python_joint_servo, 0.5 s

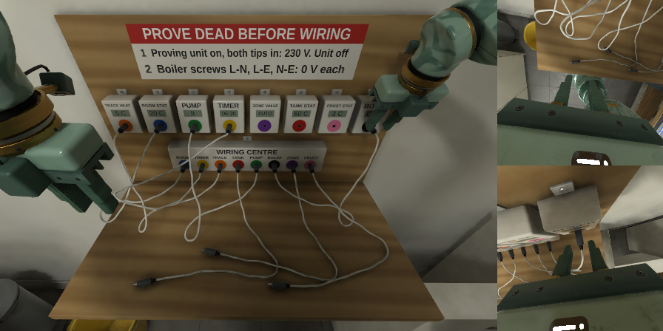R joints 128 48 -114 90 -110 86 -165, 591 -304 358, 40 -1 -92, 0 -100 1, 31. L joints 139 57 -104 132 148 -106 101, 346 214 366, 13 -4 -99, -9 -100 2, 30. Torso joints 345. Base. Head 0 39. Camera 150 0 593, 78 0 -63, 0 -100 0
right.servo_j([2.236, 0.842, -1.981, 1.571, -1.918, 1.505, -2.884])
right.gripper.move(0.031)
left.servo_j([2.427, 0.996, -1.818, 2.306, 2.590, -1.847, 1.761])
left.gripper.move(0.030)
torso.move(0.345)
base.move(0.000, 0.000, 0.000)
head.move(-0.001, 0.681)

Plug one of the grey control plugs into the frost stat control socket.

right.servo_j([2.218, 0.985, -1.940, 2.001, -1.922, 1.400, -2.905])
right.gripper.move(0.034)
left.servo_j([2.427, 0.996, -1.818, 2.307, 2.590, -1.847, 1.762])
head.move(0.001, 0.680)
